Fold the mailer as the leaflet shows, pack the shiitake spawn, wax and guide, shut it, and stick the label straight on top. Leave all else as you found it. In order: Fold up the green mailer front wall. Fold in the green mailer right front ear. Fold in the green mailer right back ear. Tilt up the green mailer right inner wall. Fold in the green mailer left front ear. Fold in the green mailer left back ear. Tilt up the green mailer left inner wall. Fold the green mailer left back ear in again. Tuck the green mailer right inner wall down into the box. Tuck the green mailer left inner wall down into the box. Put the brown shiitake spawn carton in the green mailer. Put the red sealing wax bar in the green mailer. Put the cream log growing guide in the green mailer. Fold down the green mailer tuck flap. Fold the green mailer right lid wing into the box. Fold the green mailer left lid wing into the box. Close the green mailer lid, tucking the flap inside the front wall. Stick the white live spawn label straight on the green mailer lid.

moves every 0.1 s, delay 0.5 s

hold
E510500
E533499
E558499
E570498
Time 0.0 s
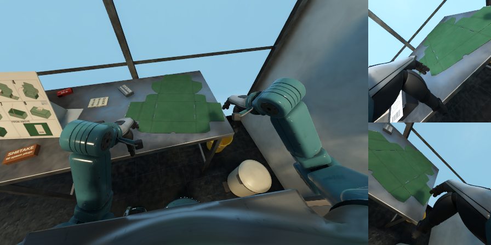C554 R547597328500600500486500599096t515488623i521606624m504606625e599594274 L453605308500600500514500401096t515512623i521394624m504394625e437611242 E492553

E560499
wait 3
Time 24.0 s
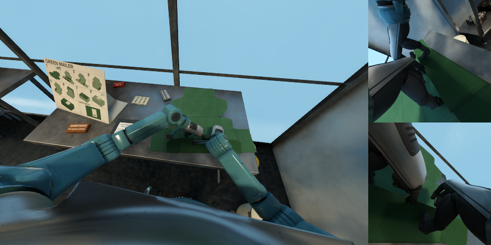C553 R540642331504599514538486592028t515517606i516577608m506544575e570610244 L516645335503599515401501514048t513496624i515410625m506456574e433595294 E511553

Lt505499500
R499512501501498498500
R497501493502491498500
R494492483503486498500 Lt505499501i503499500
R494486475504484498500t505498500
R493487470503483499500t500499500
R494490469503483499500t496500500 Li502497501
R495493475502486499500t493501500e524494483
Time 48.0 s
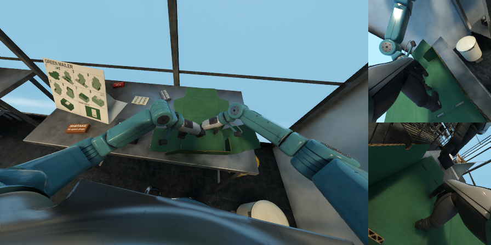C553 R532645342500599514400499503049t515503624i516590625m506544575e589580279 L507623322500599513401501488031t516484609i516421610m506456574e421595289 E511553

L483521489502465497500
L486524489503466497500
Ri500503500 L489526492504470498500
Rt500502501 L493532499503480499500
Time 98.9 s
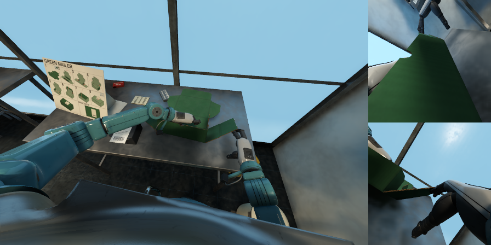C553 R554624314493580559523443579096t515488623i521606624m504606625e568608195 L509635346529592525404529502029t516483607i516422608m507457574e414584298 E511553

R492461512477498497500t500514500i500489500m500488500 L500514497502500511500
R478474508481498497500t500512500i500489500m500488500 L499513497501500511500
R464493502488500497500t500510500i500488500m500488500e477504549 L499511497501500509500
R456508498494502497500t500509500i500489500m500488500 L499511497500500508500
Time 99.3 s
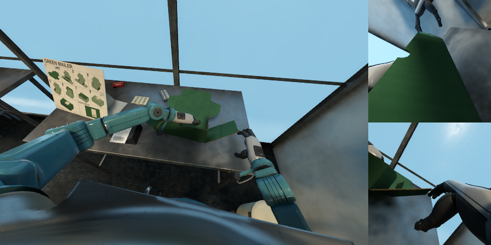C553 R562620313491586551524452585076t515502624i521592626m504596625e586606201 L509636346525593526403526503029t516483607i516422608m507457574e415583298 E511553

R453515497497502497500t500503500i500494500m500489500e469507515 L499510498500501508500
R452518497498502497500t500502500i500496500m500494500e471506511 L500508498500501506500
R453520496498502498500m500499500e470505507 L500507498499500503500
R453521496499502498500t501508498i500493498m500498499e467505503 L500506498498500502500
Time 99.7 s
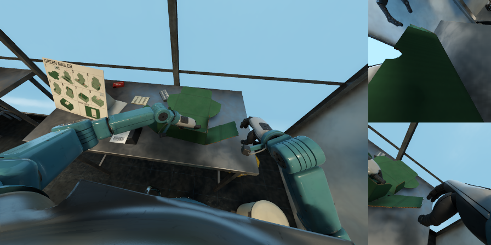C553 R559606316493597523519479596047t515517624i521578626m504582626e590607231 L508642345511595528401510503029t516483607i516422608m507457574e418583299 E511553

R453522496499502498500t500502500i500499500m500499500e466504501 L499506498498500501500
R453522497499502499500t500504499i500498499m500497499e466502501 L500506499
R454522497498502499500t500509498i500495499m500496499e466500501 L500506499498500500500
R466516497499502499500t500499500i500502500m499500500e475499501 L499505499
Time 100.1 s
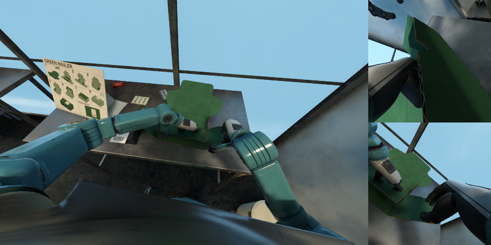C553 R539611314499599516521484596029t515524624i521568626m504568626e577609240 L507646344500596528400499504029t516483607i516422608m507457574e422584301 E511553

R485507498t500496501i500504501m500501501 L499503499
Rm500502501
hold
Li500500501
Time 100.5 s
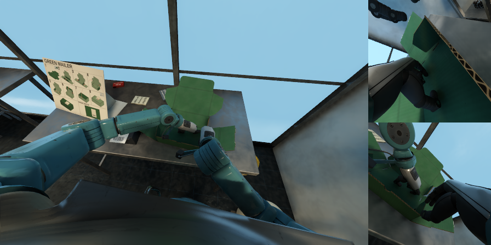C553 R519620313502599515524485596022t515528624i521564625m504567625e563611242 L507649343499597526400498504029t516483607i516422608m507457574e423584301 E511553

hold
R500500501
hold
R500500501 Li500499501
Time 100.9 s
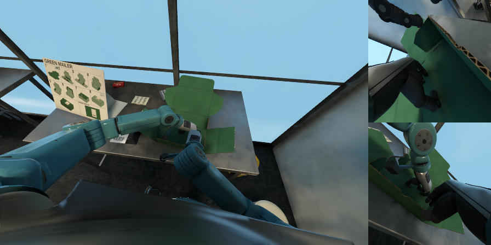C553 R510625312504599514526486596023t515528624i521566625m504566625e556611242 L507649343499597525400498504028t516483607i516423607m507457574e424584301 E511553

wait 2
R501509502499500500500t500503500i500497500m500496500
R501517503t500505500i500495500m500495500 Li499498501
R501521503499499500500i500495500m500494500
R501520503499499500500t500504500i500495500m500494500
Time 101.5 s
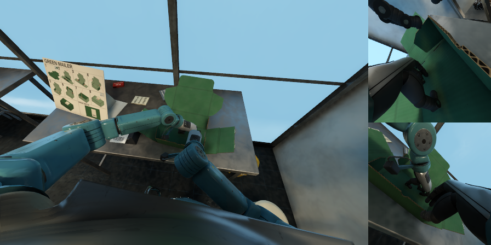C553 R510625312503599514526486596024t515527624i521566625m504567625e556611242 L507649343499597525400498504028t516483607i516424607m507457574e424585301 E511553

R501512502t500504500i500495500m500494500
Ri500495500m500494500 Li499498502
Rt500504500i500494500m500494500
Rt500504500i500494500m500494500
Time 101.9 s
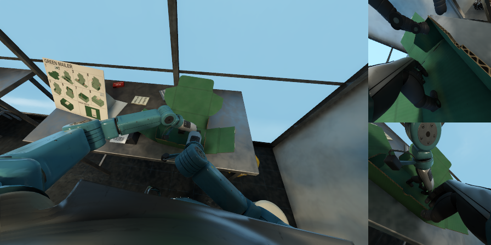C553 R511629313503599513525487596018t515530624i521563625m504563626e557611241 L507649343499597525400498504028t516483607i516423607m507457574e424585301 E511553

Rt500504500i500494499
Rt500504500m500498499 L499499500i500499501
Rt500506498i500496498m500497498 L499477502
Rt501514495i499492497m500495497 L501452506
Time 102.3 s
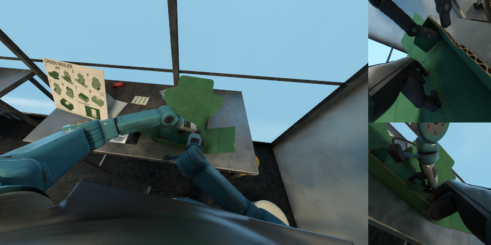C553 R511633314503599512525488596007t516534624i521557626m504556626e558611240 L507649343499597525400498504028t516483607i516423607m507457574e424585301 E511553

R503500500t502519492i499489495m501493496 L502442508i500501499
R507500499 L501447509500500498500
R515500497500498500500t502518493i499488495m501492496 L501460513499500494500
R522500495500497500500 L501475516499501491500
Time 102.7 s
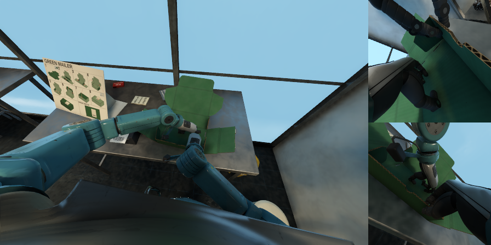C553 R511633313503599512525488596000t515537625i521552625m504552626e558611240 L507648343499597524400498504029t516483607i516422609m507457574e423584301 E511553

R524501494500497500500 L501486517499501489500
R524501494500498500500 L502492518499501488500
R523500495499498500500e524499493 L501497518500501489500
R522500495499497500500e524498494 L501500518500501489500
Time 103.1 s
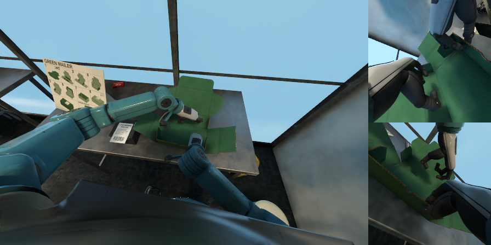C553 R513633313503599512524487596000t516538624i522551625m505552625e559611240 L508625347501597525400500504028t516483607i516422608m507457574e420576305 E511553

R523500495500497500500e524497492 L501502518500501489500
R524500495500498500500t503519492i498491496m500491496e524496490 L501502518500501488500
R525500494500498500500e526494489 L501502518499501488500
R524501494500497500500 L501502517499500490500
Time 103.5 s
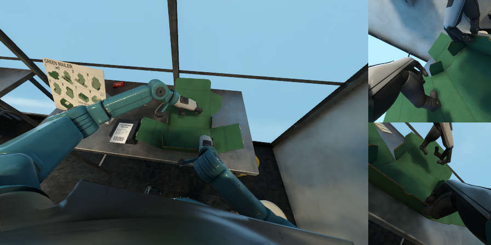C553 R523633311503599512520487597000t515538624i522550625m505552626e569612235 L509619354517596523402516505028t516483607i516422608m507457574e419575306 E511553

R516501497 L501502510500500494500
R506500499 L501501503
hold
hold
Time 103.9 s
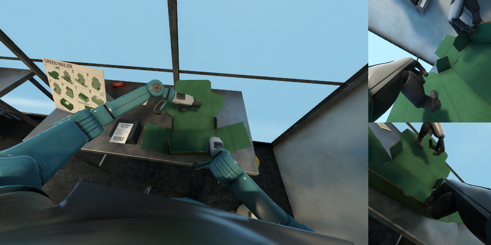C553 R533633309502599512516488598000t515538624i522549625m504553626e579610232 L510620362534591522406533507028t516483607i516422608m507457574e422579305 E511553

hold
hold
hold
hold
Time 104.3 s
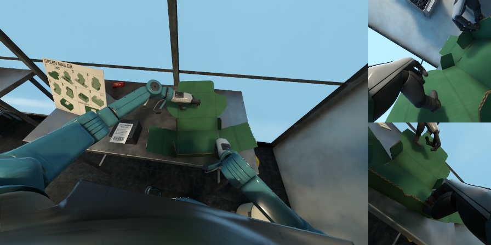C553 R539633307502599512513488598000t515538624i521550625m504553626e587608229 L511620365541589521409540507028t516483607i516422608m507457574e426581304 E511553

hold
R501500500500504500500 L501502501
R501500500500507500500 L502505502
R501501499500508500500 L502507503500501500500
R501500500500508500500t504520493m501490495 L502508504
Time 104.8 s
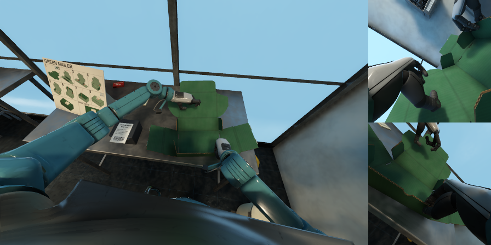C553 R539633307502599512514488598000t515538624i521550625m504552626e587608229 L511620365541589522409540507028t516483607i516422608m507457574e426581304 E511553

R501500500500508500500 L502507504
R500500500500507500500 L502506503
R500500500500504500500 L501504502
hold
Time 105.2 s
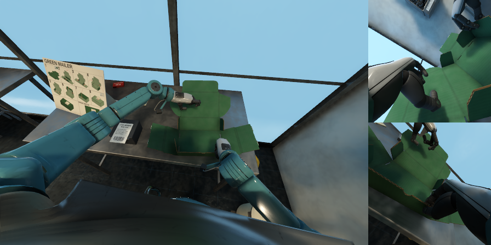C553 R539633307503599512520488597000t515538624i521550625m504552626e585609229 L511621366541589522409540507028t516483607i516422608m507457574e427581304 E511553

R501500500500501500500
hold
L499501499
L496504493500499500500
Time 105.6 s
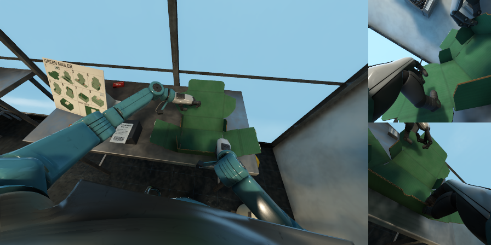C553 R539633307504599512530487595000t515538624i521549625m505552626e580610228 L512624367541589521409540508028t516483607i516422608m507457574e430582305 E511553

L494507487
L494507483500499499500e481506491
L496504482
Rt505520492i499492497 L497501480499500498500
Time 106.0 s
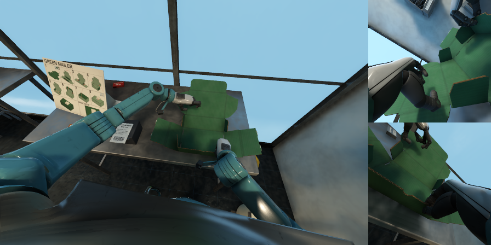C553 R540633307504599512531487594000t515538624i521550625m505552626e580611228 L512624367541589521409540508028t516483607i516422608m507457574e430582305 E511553

L499500479499501497500t501501500
L500501479499501496500
L501503479499502495500t503502500
L503505479499502495500
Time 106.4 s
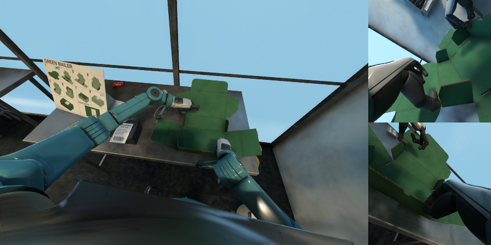C553 R540633307504599512531487594000t515538624i521550625m505552626e580610228 L510627362541588522409541506028t516483607i516422608m507457574e425584302 E511553

L504507480499501496500t503503500
L504509481
L504509482
L503507488t501503500
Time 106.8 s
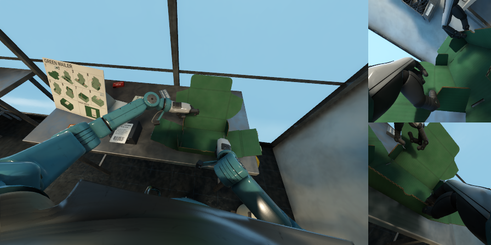C553 R539633307504599512531487594000t515538624i521550625m505552626e580611229 L509625354545587521411545507027t514482606i516422608m507457574e418586298 E511553

hold
Lt501502500
hold
Rt504515494i499494497m500492495 L500503500
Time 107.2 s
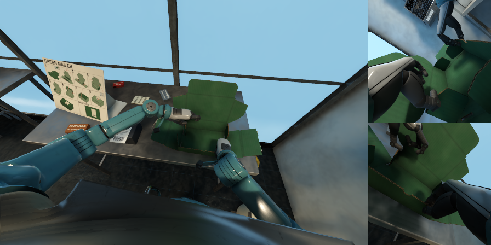C553 R539633307504599512531487594000t515538624i521550625m505552626e580611229 L511627345549585520413548508028t517483607i516422608m507457574e415589293 E511553

Rt501505498i500498499m500497498 L500506499
Rt500499500i500501500m500501500 L500510499500500501500t500501500
Rt500499500i500501500 L500513499
Rt500499500i500502500m500502500 L500515499500501502500
Rt500498500i500502500m500502500 L499515499t501506501
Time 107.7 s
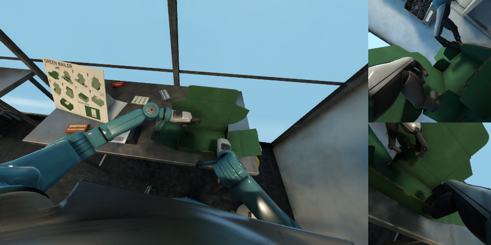C553 R539633307504599512531487594000t515538624i521550625m505552626e580611229 L512628343549585520413549508029t517484607i516422608m507457574e414590291 E511553

R501498501t500495500i500507500m500507500 Lt502509501
R505482501t500490500i500513500m500512499 Lt503511501
R512466501499499501500t500486500i500517500m500515499 L500512499499500499500t504512501
R523466502499497503500t500483500i500519501m500517500e519493508 Lt504513501
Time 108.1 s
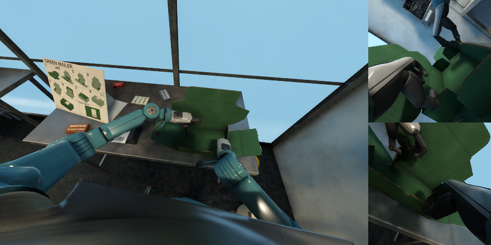C553 R539633307504599512531487594002t515536624i521551625m504554626e580611229 L512629343548585521413548508025t515480606i516422608m507457574e415590292 E511553

R533475504499495504500t500482500i500519500m500517500e533488501 Lt504514501
R541483506500493506500t500482500i500518500m500517500e542484492 Lt504514501
R546487507500491507500t500482500i500518500m500517500 Lt504514500
R547489507499491507500t500482500i500517500m500517500 Lt505514500
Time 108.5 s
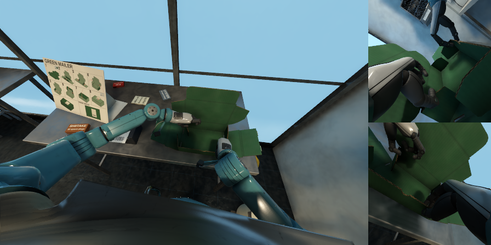C553 R540630307504599512531487594014t515531624i521558625m504561626e580611230 L512630343547586521412546509023t514477606i516422608m507457574e415590292 E511553

R547489507499491508500t500484498i500516499m500518499
R547489507499491508500i500511498m500513499 Lt505513499
R544490506500492507500i500506499
R527494505500495505500 Lt505512498
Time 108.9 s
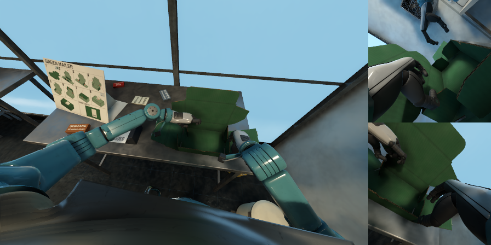C553 R553619308497599511525490596057t515510625i521582625m504582626e592606230 L512629343547586521412546508026t515481607i516422608m507457574e415590292 E511553

R509498503i500501500
L498517500
Lt504512497
hold
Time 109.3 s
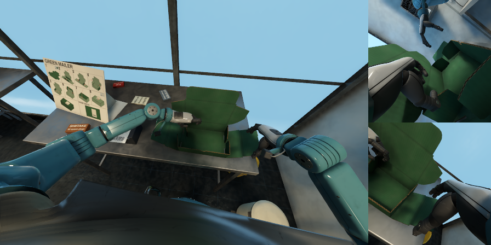C553 R573613311484598509512493599096t515490623i521603625m504604625e611594223 L512629343547586521412546508028t516483608i516422608m507457574e414590293 E511553

hold
R499501503 Lt504511496
hold
R500501503
